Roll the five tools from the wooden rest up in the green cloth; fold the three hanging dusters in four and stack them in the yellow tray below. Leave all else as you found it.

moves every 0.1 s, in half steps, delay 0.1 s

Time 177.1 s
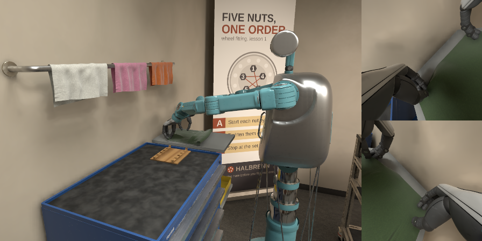C514 R507614652496600501406496534026t516527624i521565625m505570625e603559647 L482614606498600502587503451000t516458623i522446624m505448623e540551532

Rt500509498i500495499m500497499 L501508502
R499510503t501516495i499489497m500495498
Rt501516496
Rt500509498i500495499m500497500
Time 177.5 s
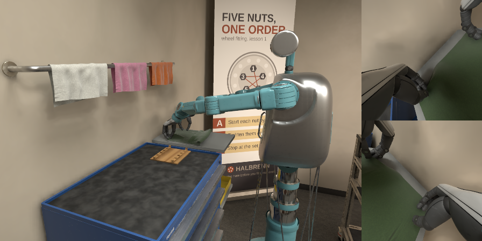C514 R507615652496600501406496534011t516536622i521558623m505566624e603559647 L482614606498600502587502451000t516458623i522446624m505448623e540551532

Rt499491504i501507503m500501502
Rt499491503i500506502m500503502
R500506500t500500501i500500501m500500501
R500510500500500500500t501508498i499492498m500496499
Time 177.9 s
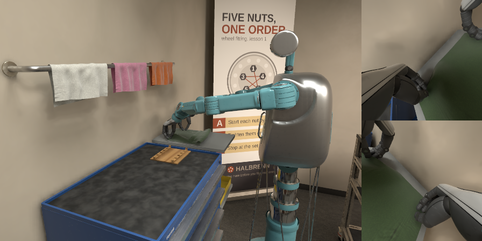C514 R506614652496600501406496533011t516537622i521561624m505565625e603559647 L482614606498600502587502451000t516458623i522446624m505448623e540551532

Rt501510497i500491498
Ri500493498m500496499
Rt500509497i500492497m500496499
hold
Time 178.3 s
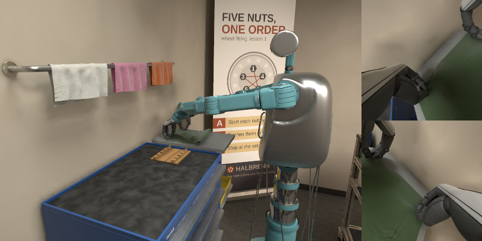C514 R506615652495600501406495533000t517543621i521555624m505561623e604559647 L482614606498600502587502451000t516458623i522446624m505448623e540551532

R501510502t501514494i499488496m500495499
Rt501515493i499487495m500496499
Rt501515493m500496499
Rt502515493i499486494m500497499
